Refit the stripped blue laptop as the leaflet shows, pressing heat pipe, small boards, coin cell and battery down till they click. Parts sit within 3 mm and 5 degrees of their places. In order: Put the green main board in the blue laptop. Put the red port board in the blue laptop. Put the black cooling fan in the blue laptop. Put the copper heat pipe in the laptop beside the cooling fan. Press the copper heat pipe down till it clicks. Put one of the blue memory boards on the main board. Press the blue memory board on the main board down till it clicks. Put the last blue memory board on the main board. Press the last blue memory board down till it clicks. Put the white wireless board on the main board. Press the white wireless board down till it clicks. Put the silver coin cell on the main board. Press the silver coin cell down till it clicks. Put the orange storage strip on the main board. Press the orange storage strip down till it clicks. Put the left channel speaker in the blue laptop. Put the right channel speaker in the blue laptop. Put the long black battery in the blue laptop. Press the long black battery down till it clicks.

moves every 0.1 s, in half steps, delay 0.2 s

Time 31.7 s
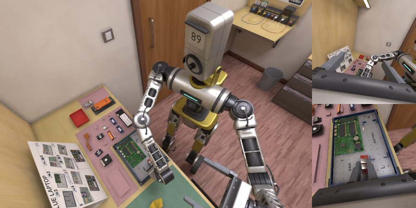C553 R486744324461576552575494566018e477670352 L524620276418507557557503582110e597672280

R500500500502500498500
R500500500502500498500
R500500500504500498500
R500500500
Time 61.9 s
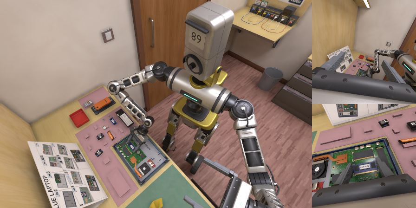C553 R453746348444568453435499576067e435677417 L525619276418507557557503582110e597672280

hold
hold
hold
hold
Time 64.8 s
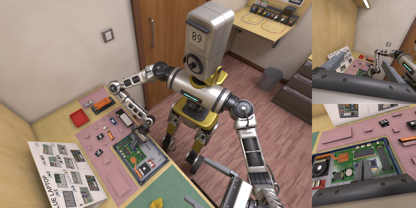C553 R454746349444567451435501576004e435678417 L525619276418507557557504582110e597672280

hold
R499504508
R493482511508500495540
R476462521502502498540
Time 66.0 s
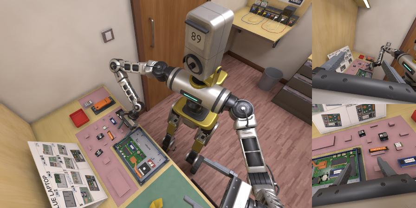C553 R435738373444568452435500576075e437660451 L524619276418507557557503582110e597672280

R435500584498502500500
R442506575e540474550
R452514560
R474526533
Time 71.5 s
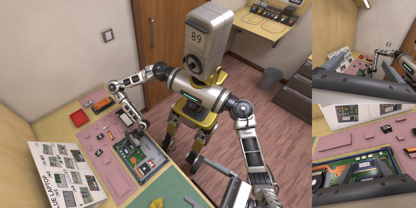C553 R446747342443567452435500576076e434677417 L525620276418507557557503582110e597672280

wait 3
R500500498
R500494498
R502482500
R500480502
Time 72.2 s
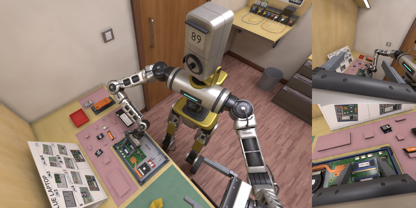C553 R445747342443567452435499576073e434677417 L524620276418507557557503582110e597672280

hold
hold
R500500498500500500460
R500500500500500500460
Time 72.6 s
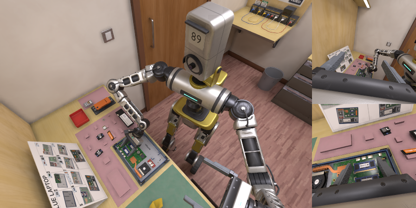C553 R446744342444567452435500576073e434675417 L524619276418507557557503582110e597672280

R500500500500500500460
R502500500500500500464
hold
R500500500
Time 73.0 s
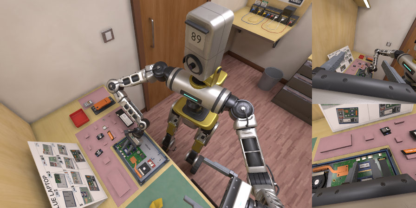C553 R446744342444567452435500576033e434675417 L524619276418507557557503582110e597672280

R500502500
R500508500
R500514500
R500518502
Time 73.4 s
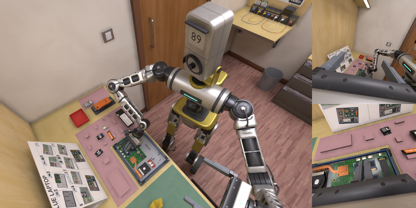C553 R446744342444567452435500576004e434675417 L524620276418507557557503582110e597672280

R502518502
R503524506
R501528508
R501528508
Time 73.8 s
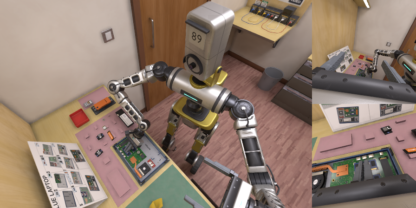C553 R446746342443566451435500576004e434677417 L525619276418507557557504582110e597672280

hold
hold
R499506508
R495484509506500495536
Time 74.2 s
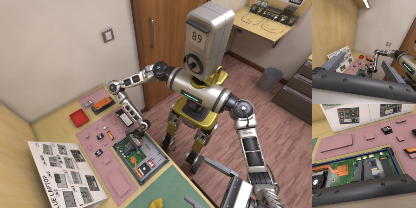C553 R446746342442565450435500576004e435677417 L525619276418507557557504582110e597672280

R474462519504500498500
R456452539502500498500
R438470559
R427490570502500498500
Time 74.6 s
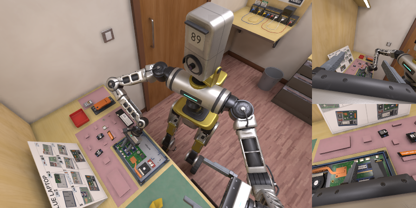C553 R442741345443567452435499576040e433674420 L524620276418507557557503582110e597672280

R422500575
R420500575502500498500
R420500575
R422500575502500498500
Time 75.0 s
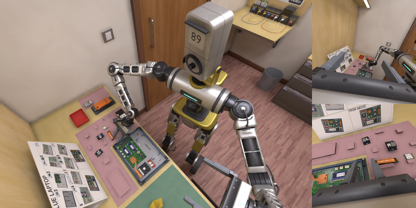C553 R427738361444569453435500576040e434664441 L524619276418507557557503582110e597672280

R422502577
R424502575
R433506564502500498500
R445512550
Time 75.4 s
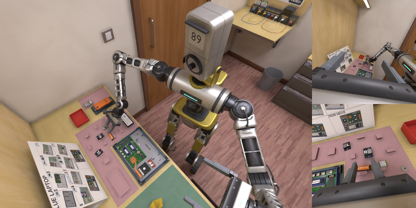C553 R409738377445570454435500576040e440655458 L524619276418507557557503582110e597672280

R469524530
R489532511
R498524500
hold
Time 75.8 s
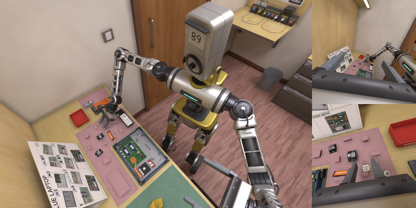C553 R400742387446571454435500576040e443653462 L524619276418507557557503582110e597672280

hold
hold
R502512502
R502524504
R502530504
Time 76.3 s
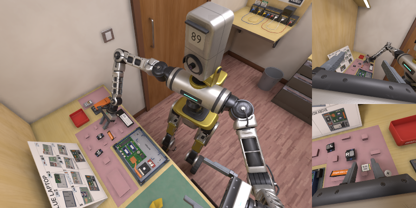C553 R399744387446571454435500576040e442654461 L524619276418507557557503582110e597672280

R500526500
R500516500
hold
hold
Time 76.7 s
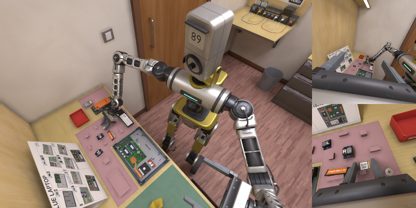C553 R400750387446571454435500576040e441656458 L524620276418507557557503582110e597672280

R500502500502500500486
hold
hold
hold
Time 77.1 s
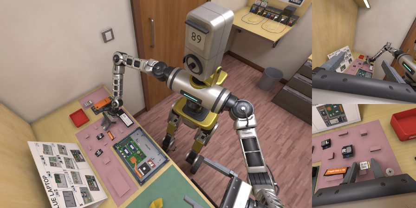C553 R400750387446571454435500576035e440657458 L525619276418507557557503582110e597672280

hold
R500502502500500500496
hold
hold
R500490502
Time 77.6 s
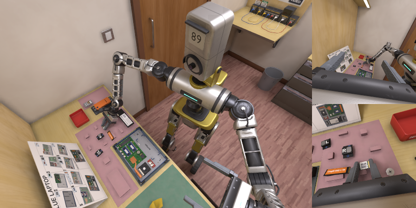C553 R400750387446571454435500576029e440657458 L525620276418507557557503582110e597672280

R500480502
R508476501
R518482502
R521490504
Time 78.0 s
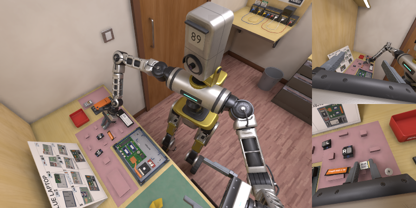C553 R400748387446571455435500576029e441655459 L524620276418507557557503582110e597672280

R519498504
R513504505
R504506502
hold
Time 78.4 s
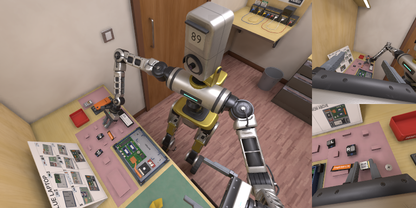C553 R404746388446571454435499576029e442654461 L524620276418507557557503582110e597672280

R500502500
hold
hold
R500504500498502500500
R500508500
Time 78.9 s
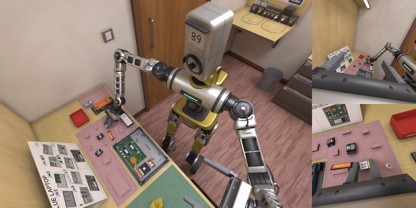C553 R405747388446571454435500576029e442654461 L524620276418507557557503582110e597672280

R500510500498502500500
R498510500
hold
hold
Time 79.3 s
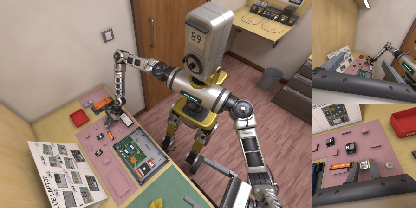C553 R405748388445570454436501577029e442655460 L524620276418507557557503582110e597672280

R500502500500500500510
R500502500500500500508
hold
hold
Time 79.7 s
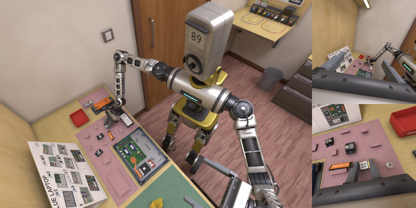C553 R404749388445570454436501577031e442655460 L525620276418507557557503582110e597672280

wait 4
R500496500
R502478500
R500460500500502500495
R498458500500512498500
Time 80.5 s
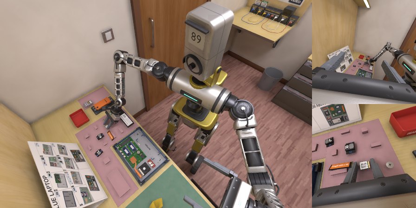C553 R404748388445570454436501577037e442655460 L524620276418507557557503582110e597672280

R496468500500524496500
R496484502500530496500
R496496502500534496500
R496500502500534496500
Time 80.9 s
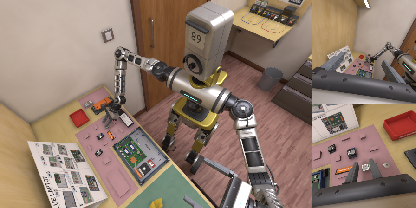C553 R404740389441571461446502584032e444652463 L524620276418507557557503582110e597672280

R498500500502534496500
R498500502502536496500
R498502502500536496500
R498502502500534496500
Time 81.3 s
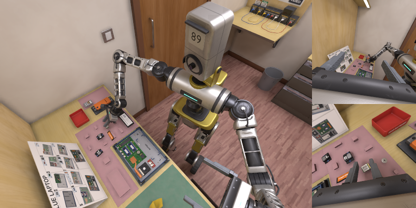C553 R404740389436573477470503595032e441655459 L524620276418507557557503582110e597672280

R498500502500534496500
R498500502500534496500
R500500502499534494500
R500500502499534494500
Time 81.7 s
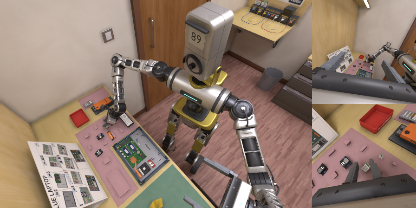C553 R403740390434575494496504600032e438658453 L524620276418507557557503582110e597672280

R500500502500534496500
R500500502502534496500
R500500502502534496500
R500500502500534496500e490506469
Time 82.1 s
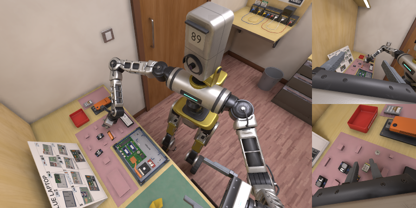C553 R403740390438578511522504597032e436661447 L524620276418507557557503582110e597672280

R502500502500536496500
R502500502500536496500
R504502502499534494500
R504502502499534494500
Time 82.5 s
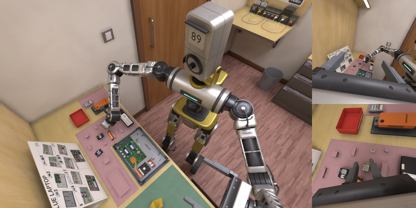C553 R404740390446579527548503588032e433662440 L524619276418507557557503582110e597672280

R502500502500534496500
R502500500502532496500
R502504500500528496500
R502516500500518498500
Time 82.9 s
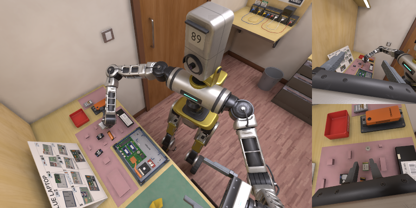C553 R404740391457581539569501573032e432664435 L524620276418507557557503582110e597672280

R502526500
R500520500
R500508500500500500500
hold
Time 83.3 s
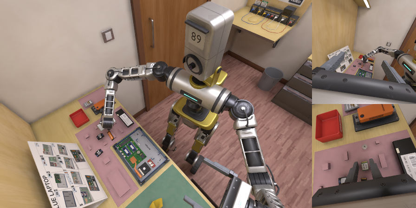C553 R405744391463582544576500564032e432667431 L524620276418507557557503582110e597672280

R500500500
hold
R498508500
R496518500
R498522500e499502490
R498518500
